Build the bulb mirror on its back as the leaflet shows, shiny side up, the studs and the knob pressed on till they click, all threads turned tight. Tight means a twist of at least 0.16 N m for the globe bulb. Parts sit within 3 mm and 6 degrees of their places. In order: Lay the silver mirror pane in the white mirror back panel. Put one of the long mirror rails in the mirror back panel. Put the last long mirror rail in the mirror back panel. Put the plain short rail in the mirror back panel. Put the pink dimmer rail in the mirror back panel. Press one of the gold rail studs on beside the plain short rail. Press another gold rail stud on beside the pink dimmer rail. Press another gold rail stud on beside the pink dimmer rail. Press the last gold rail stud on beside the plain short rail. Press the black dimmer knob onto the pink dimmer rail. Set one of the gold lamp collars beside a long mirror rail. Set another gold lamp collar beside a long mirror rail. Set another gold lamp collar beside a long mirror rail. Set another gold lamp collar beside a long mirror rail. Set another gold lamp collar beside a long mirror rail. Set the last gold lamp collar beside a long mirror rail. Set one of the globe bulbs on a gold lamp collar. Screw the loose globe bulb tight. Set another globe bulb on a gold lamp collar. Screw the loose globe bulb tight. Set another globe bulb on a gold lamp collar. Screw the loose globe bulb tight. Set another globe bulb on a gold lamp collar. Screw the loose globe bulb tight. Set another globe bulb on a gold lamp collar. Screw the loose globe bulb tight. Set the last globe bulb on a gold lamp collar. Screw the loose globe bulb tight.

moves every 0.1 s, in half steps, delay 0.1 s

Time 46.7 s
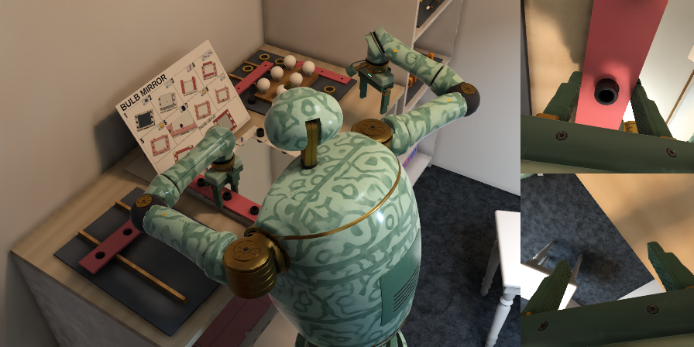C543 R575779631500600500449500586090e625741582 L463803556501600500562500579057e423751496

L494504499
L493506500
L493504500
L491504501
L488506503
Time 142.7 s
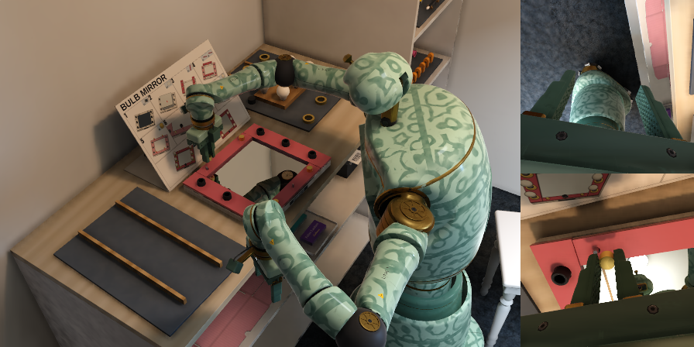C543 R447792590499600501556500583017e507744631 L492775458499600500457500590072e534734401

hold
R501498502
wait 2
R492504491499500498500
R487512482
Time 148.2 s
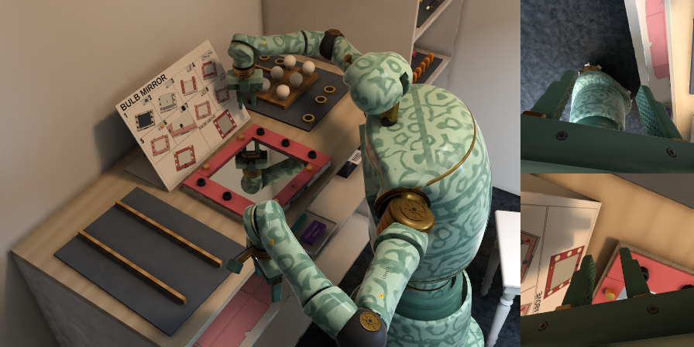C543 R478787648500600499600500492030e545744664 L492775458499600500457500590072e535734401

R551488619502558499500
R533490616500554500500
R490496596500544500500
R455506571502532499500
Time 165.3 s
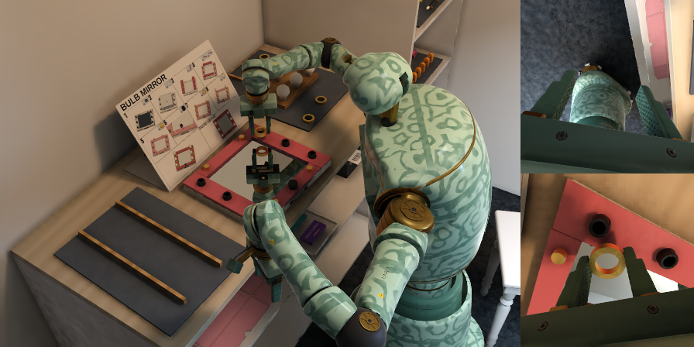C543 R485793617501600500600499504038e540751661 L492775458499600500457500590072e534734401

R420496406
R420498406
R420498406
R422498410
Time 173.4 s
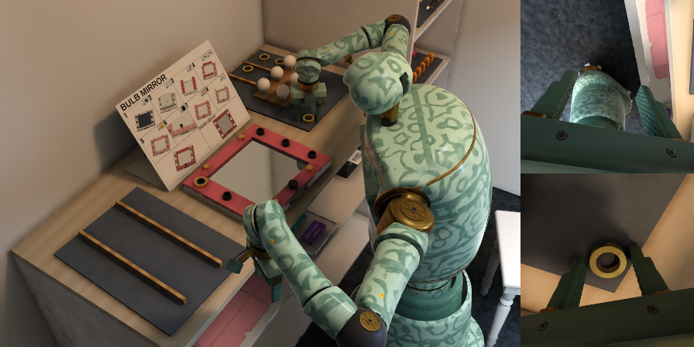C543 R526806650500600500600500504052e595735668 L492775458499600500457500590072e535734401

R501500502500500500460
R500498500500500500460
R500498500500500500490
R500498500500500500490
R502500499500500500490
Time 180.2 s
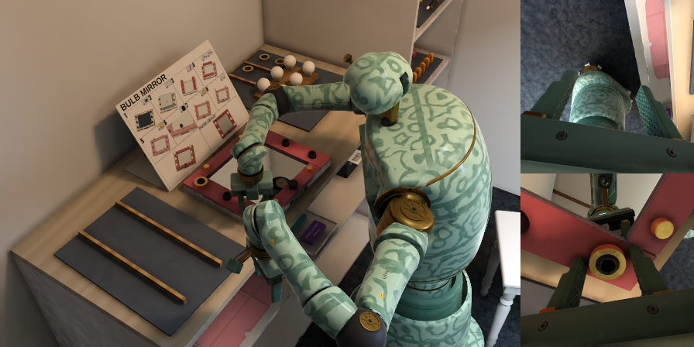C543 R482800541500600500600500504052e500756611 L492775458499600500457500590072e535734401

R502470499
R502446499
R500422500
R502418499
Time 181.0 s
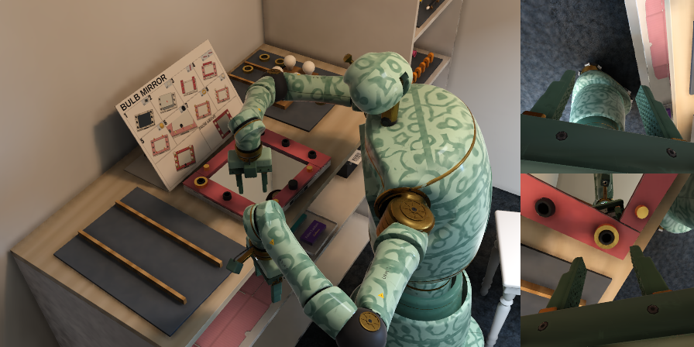C543 R482779541500600500600500504052e499742610 L492775458499600500457500590072e535734401

hold
R502498499
hold
hold
B500496500
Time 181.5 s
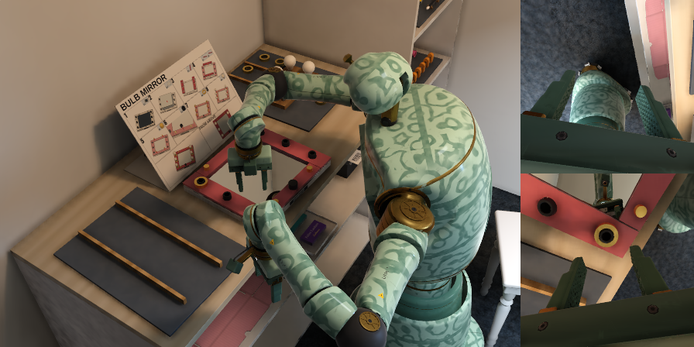C543 R482778541500600500600500504052e499741609 L492775458499600500457500590072e535734401

B500484499
B501468499
B501455499
B501449498
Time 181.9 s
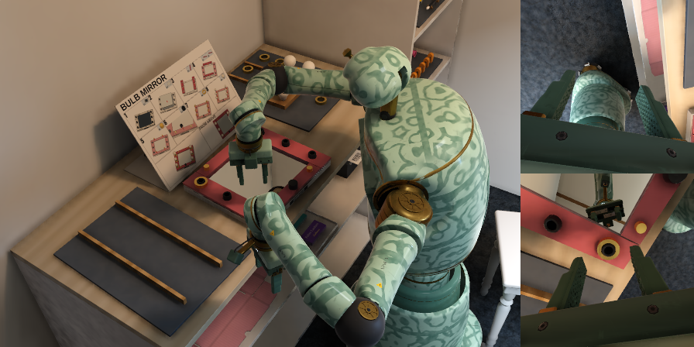C543 R483778550500600500600500503052e499741616 L492775467499600500457499590072e535734408

B501450498
B501458499
B501471499
hold
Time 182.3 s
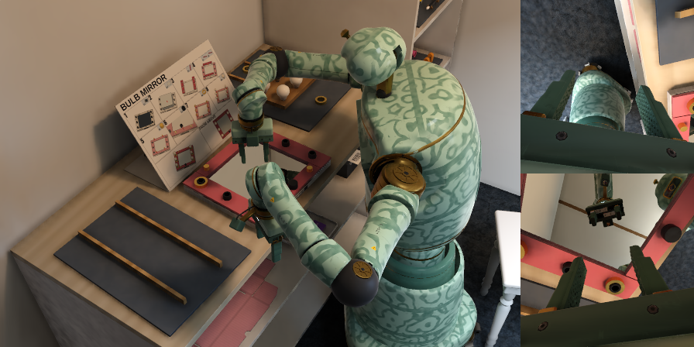C543 R484778571500600500600500503052e501741637 L493775488499600500458500591072e535734428

hold
R501498497
R501500521
R503502546
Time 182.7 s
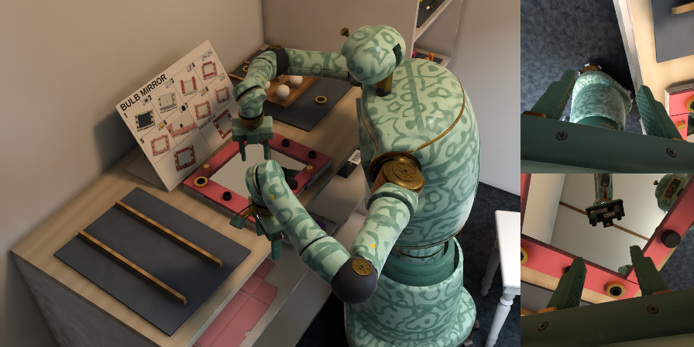C543 R484778573500600500600500503052e501741640 L493775488499600500458500591072e535734431

R504504571
R505504594
R504504616
R505506624500500500500
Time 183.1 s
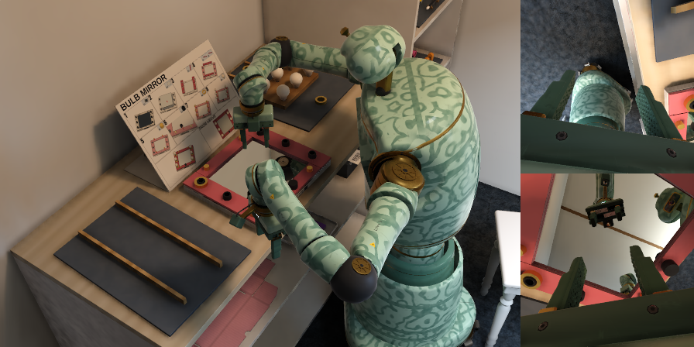C543 R484779589500600500600500503052e505742654 L493775489499600500458500591072e535734431

R506506629
R505506632
R505506632504502500500
R503506633506506498500
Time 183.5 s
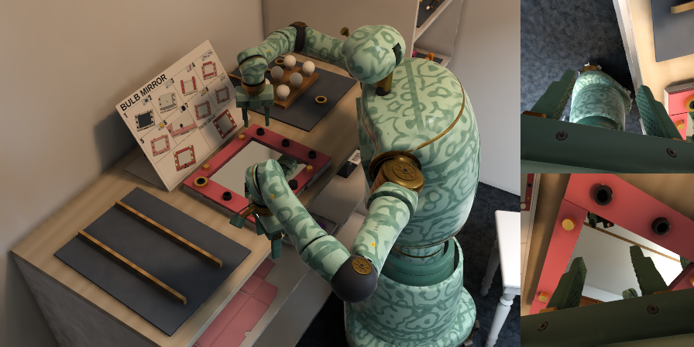C543 R485780617500600500600500503052e519742675 L493775489499600500458500591072e535734431

R501506632510510496500
R499506633514512496500
R498506631514512496500
R496506633516514495500
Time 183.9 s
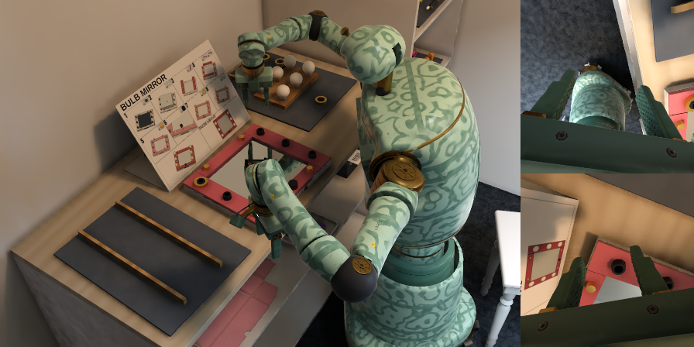C543 R484782645502600507600498496052e535740688 L493775489499600500458500591072e535734431

R492506633517516497500
R490506634518516498500
R487506633519516497500
R485506634519516497500
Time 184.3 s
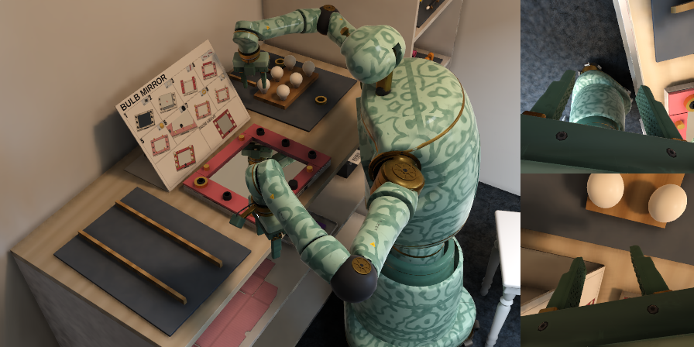C543 R482784673506598517599496484052e544738693 L493775489499600500458500591072e535734431

R482506632518516498500
R482506632516516499500
R483504634516516499500
R482504632517514501500
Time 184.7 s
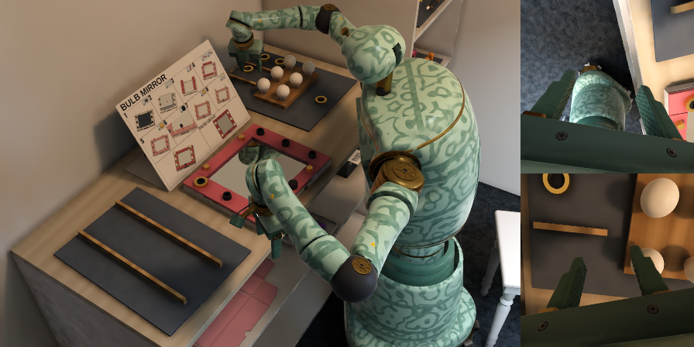C543 R478785701511596526596497472052e545737693 L493775489499600500458500591072e535734431

R481508623514510500500
R483514612513508501500
R489524580510506501500
R494532546
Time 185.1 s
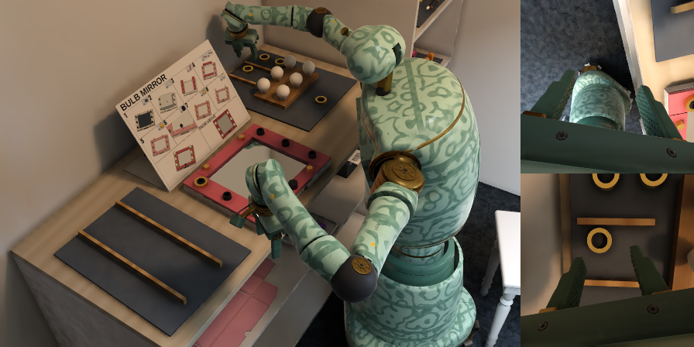C543 R475788725514593533593499464052e538738690 L493775489499600500458500591072e535734431

R497526521
R497518507
R500508500
hold
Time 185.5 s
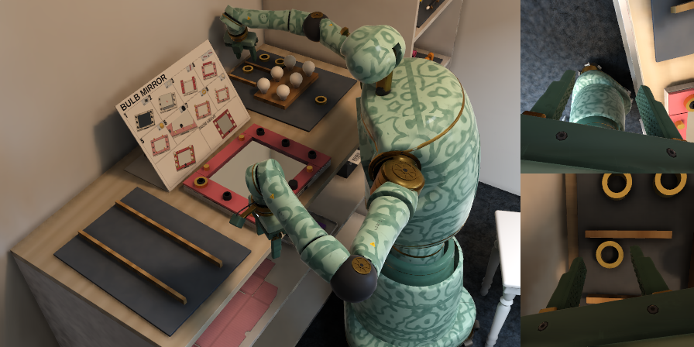C543 R474793729514593535593500464052e535741689 L493775489499600500458500591072e535734431

hold
R500498500
R500500500
R500510500
R500524500
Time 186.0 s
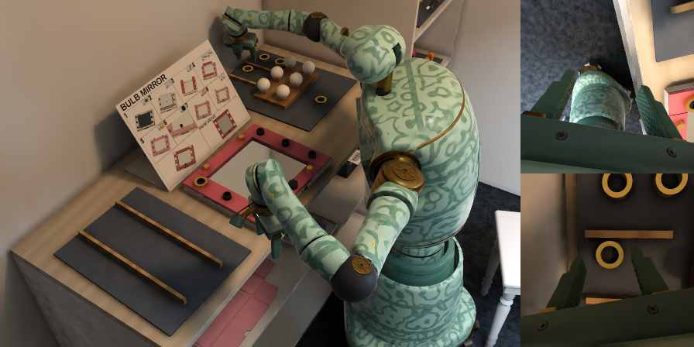C543 R474794729513593535593500464052e536741689 L493775489499600500458500591072e535734431

R501536502
R501542502
R500536500
R500530500
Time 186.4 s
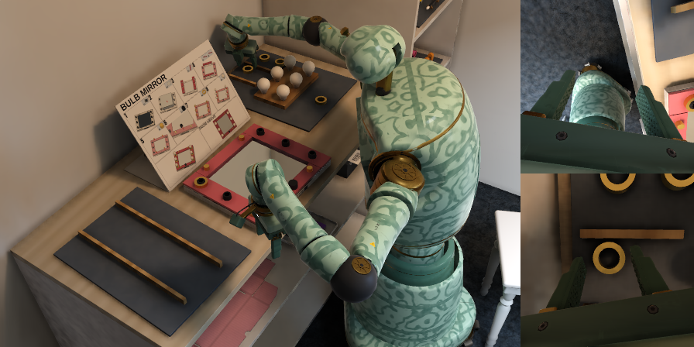C543 R474802730514593535593500464052e535745688 L493775489499600500458500591072e535734431

R503520501
R503512501
hold
hold
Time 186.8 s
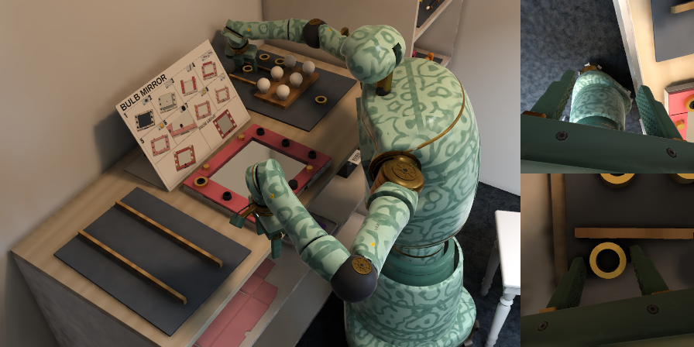C543 R474805730513593535593500464052e535747688 L493775489499600500458500591072e535734431

hold
R500502500500502500460
R500502500500502500460
R500502500500500500460
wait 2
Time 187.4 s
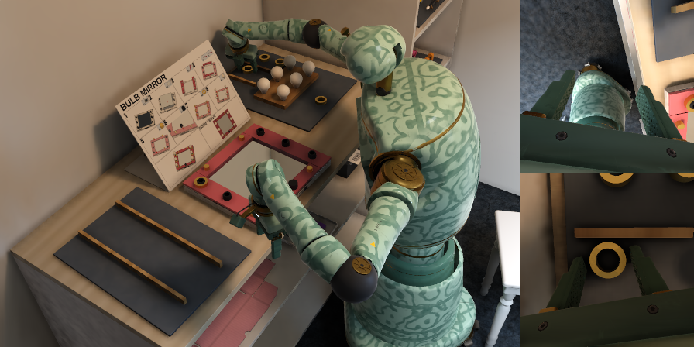C543 R474805730513593535593501463052e535747688 L493775489499600500458500591072e535734431

hold
R503500501499500498462
hold
R503502501500500500500
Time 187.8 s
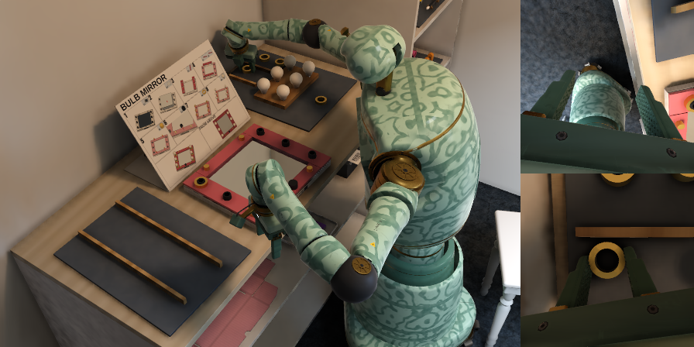C543 R473805730513593535593500464038e535747688 L493775489499600500458500591072e535734431

hold
R503490501
R502474499
R500450500
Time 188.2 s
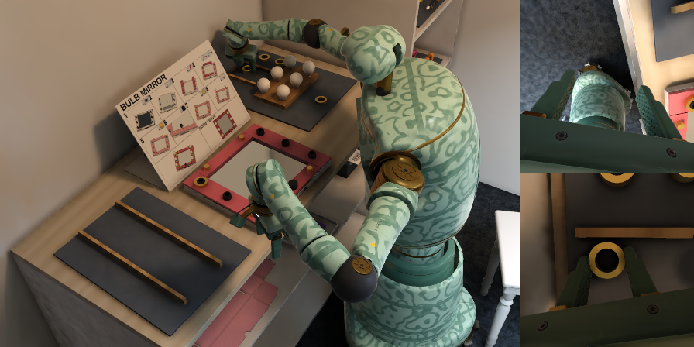C543 R474805730513593535593500464038e535747688 L493775489499600500458500591072e535734431

R500430500
R503420489500498500500
R505416473500496500500
R511432446499494498500e529458512
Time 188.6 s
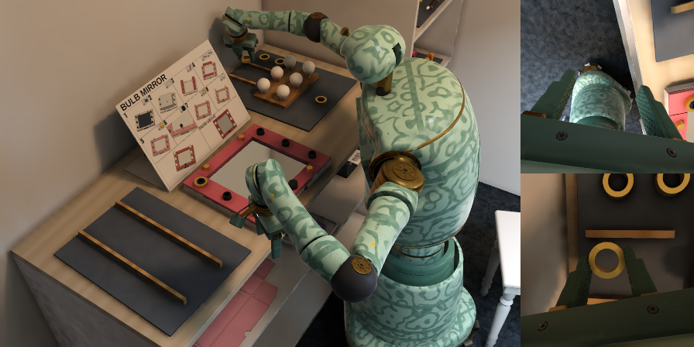C543 R474792729513593535593501464038e536741689 L493775489499600500458500591072e535734431

R520462412499488498500e543470520
R527488386499482498500
R529502378499480498500
R527506374496476498500
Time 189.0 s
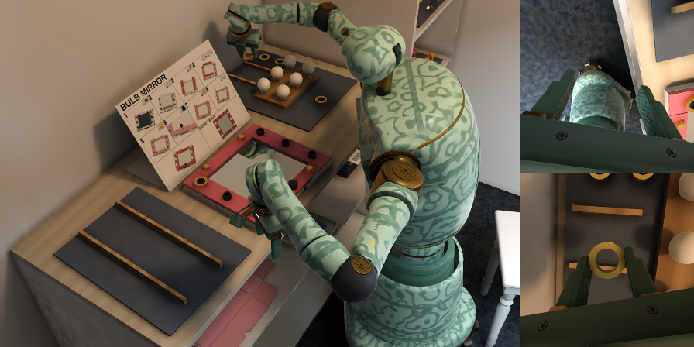C543 R477782712509592537596501473038e545735693 L493775489499600500458500591072e535734431

R525506375496474498500
R527506374499472498500
R527508374499470498500
R522508373497470499500
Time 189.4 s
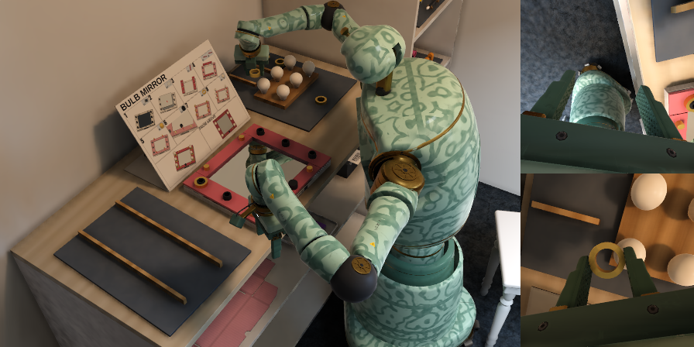C543 R483784686503593538600501492038e548735695 L493775489499600500458500591072e535734431

R517508369497470499500
R509508369499470498500
R502508369499470498500
R494510367497472499500e419488447
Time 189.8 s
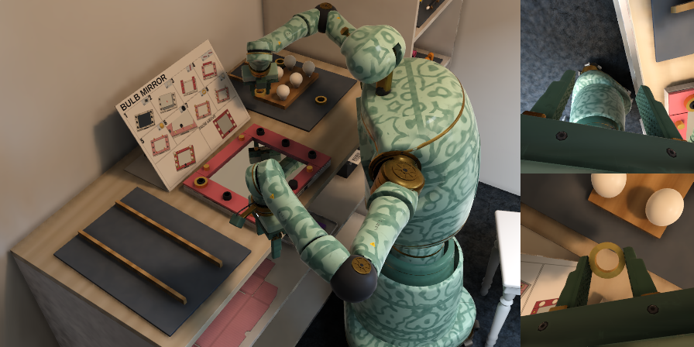C543 R487785659494593538599500514038e540735691 L493775489499600500458500591072e535734431

R486508369497474499500e415484436
R479508369497474499500e413488422
R472508369497476499500
R467508372497482499500
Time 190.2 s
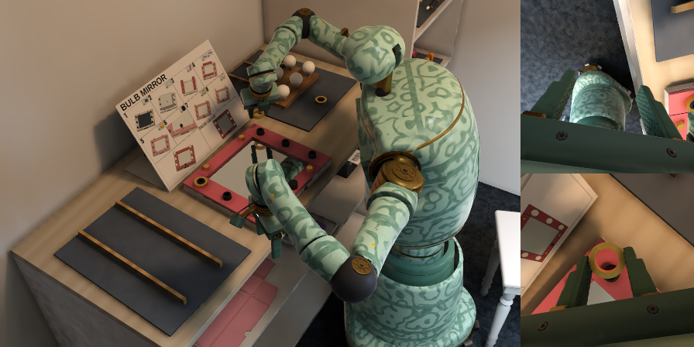C543 R484787632488593536595500533038e522732677 L493775489499600500458500591072e535734431

R461510374498488501500
R456510374498494501500e435502390
R456508374e446496385
R455506377
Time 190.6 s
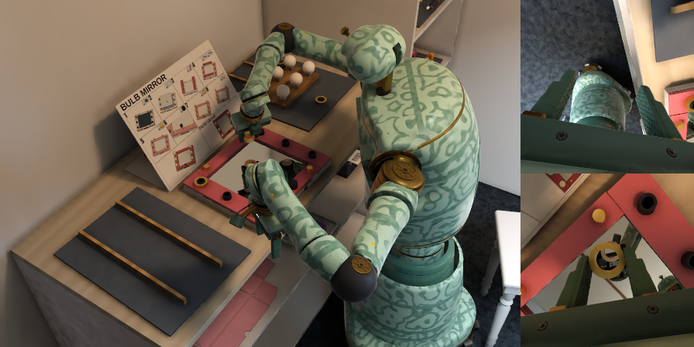C543 R476789605485593534591499541038e507732655 L493775489499600500458500591072e535734431

R455506377
R460508384
R465508396
R471506417
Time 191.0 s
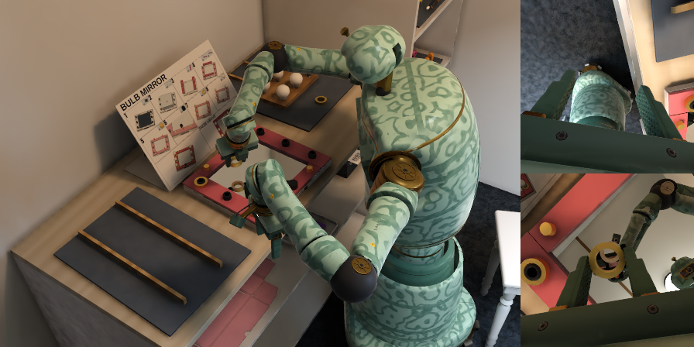C543 R467790580485593535591499541038e499733629 L493775489499600500458500591072e535734431

R479504440
R487504461
R492502476
R497500488
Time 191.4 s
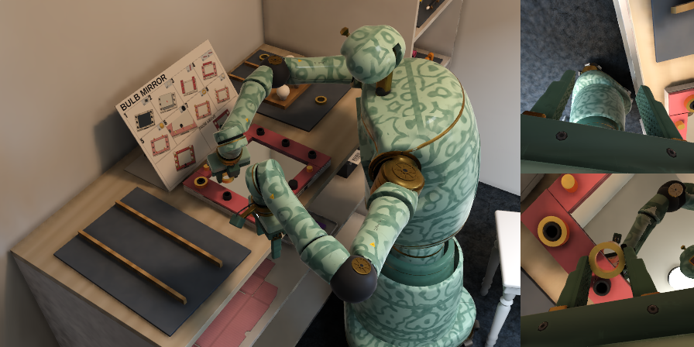C543 R462791567485593534591500541038e499734614 L493775489499600500458500591072e535734431

hold
hold
hold
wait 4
R501502483
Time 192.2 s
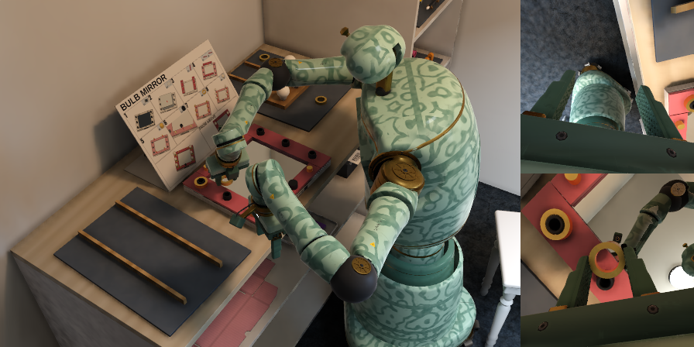C543 R462791565484593534591500541038e500734612 L493775489499600500458500591072e535734431

R502504466
R503508460
R504512465
R503516479
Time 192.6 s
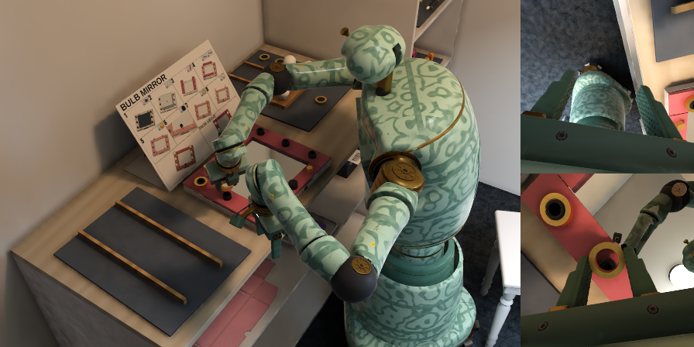C543 R462792559485593534591500541038e501735606 L493775489499600500458500591072e535734431

R502516492
R500514500499500498500
R500512500
hold
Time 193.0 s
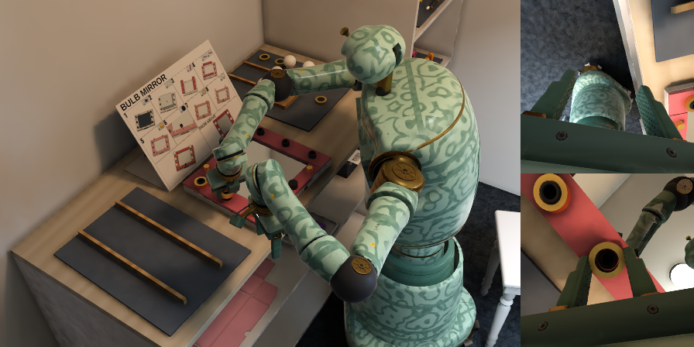C543 R462796557485593534591500541038e501738603 L493775489499600500458500591072e535734431

R502504499
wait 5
R503504501
hold
R503504498
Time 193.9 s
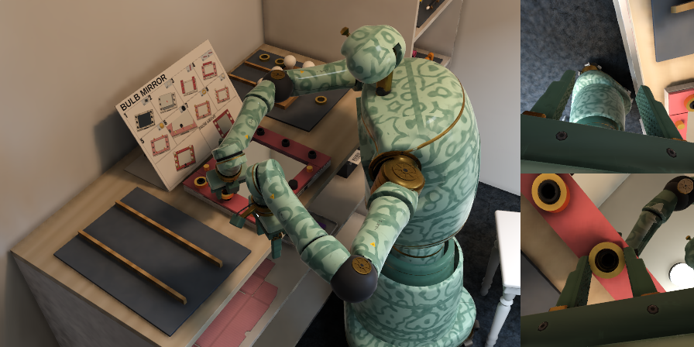C543 R462796557485593534591500541038e501738603 L493775489499600500458500591072e535734431

R501504497
hold
R501502502
hold
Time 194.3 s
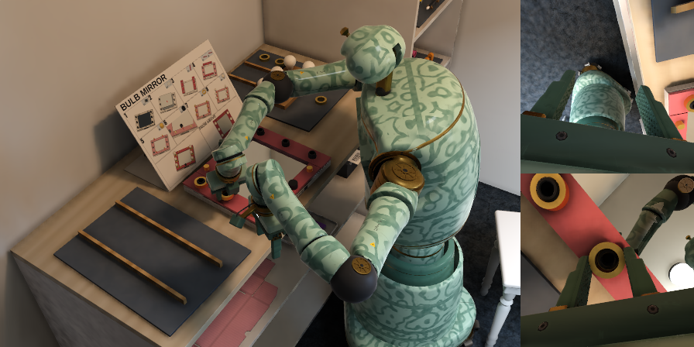C543 R462797556485593534591499541038e501739603 L493775489499600500458500591072e535734431

R501502502
R501504502
R501504502
R500504500
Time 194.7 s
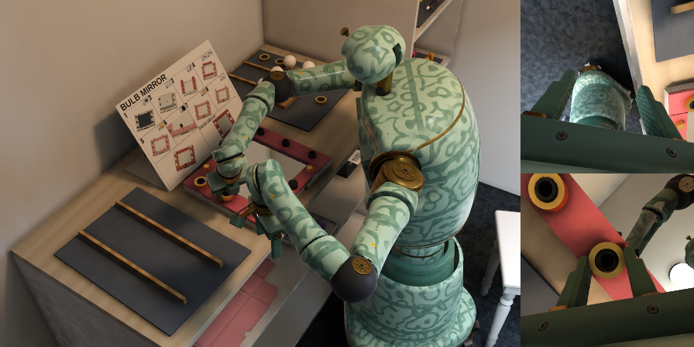C543 R462798557485593533591500541038e501739603 L493775489499600500458500591072e535734431

R500506500
R500506500
R501504502
R501506502
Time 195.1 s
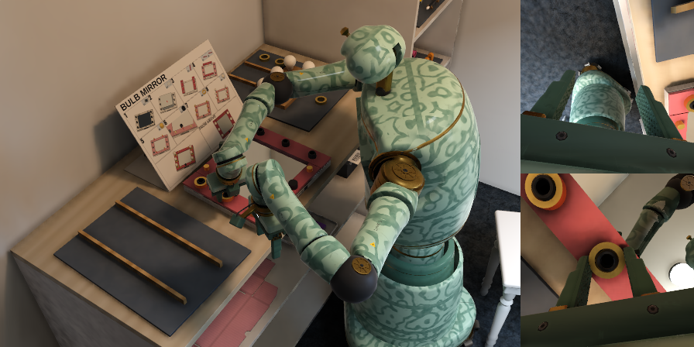C543 R462799556485593533591500541038e501740603 L493775489499600500458500591072e535734431

hold
R501508502
R501506502500500500500
hold
R500506500498500501500
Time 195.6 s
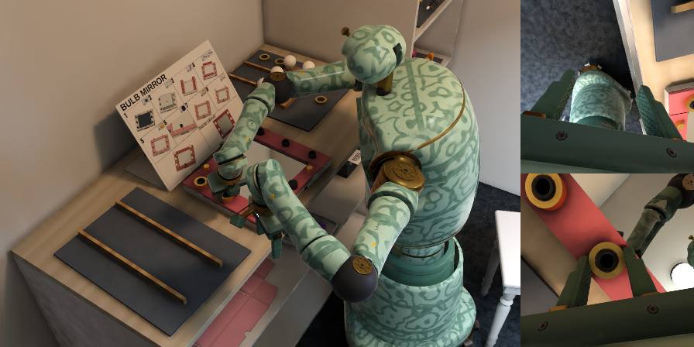C543 R462799556484593533591501541038e501740604 L493775489499600500458500591072e535734431

hold
R500504500
R500500500
hold
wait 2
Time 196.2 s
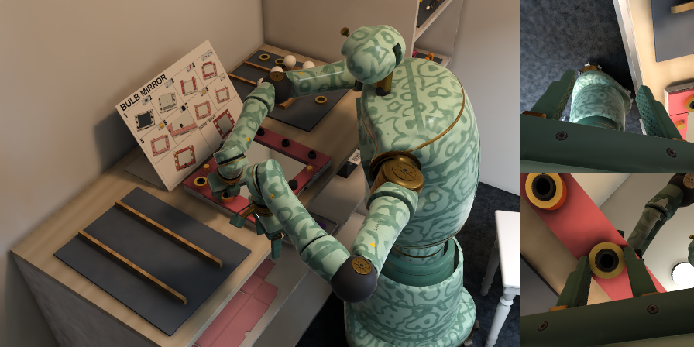C543 R462799556484593533591501541038e501740604 L493775489499600500458500591072e535734431

hold
R500500500500500500514
hold
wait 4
R501494502
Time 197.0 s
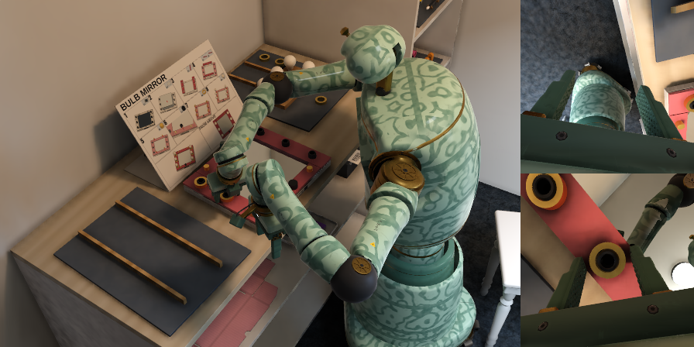C543 R462799556484593533591501541052e501740604 L493775489499600500458500591072e535734431

R502478503
R505466516
R513468551
R518474585
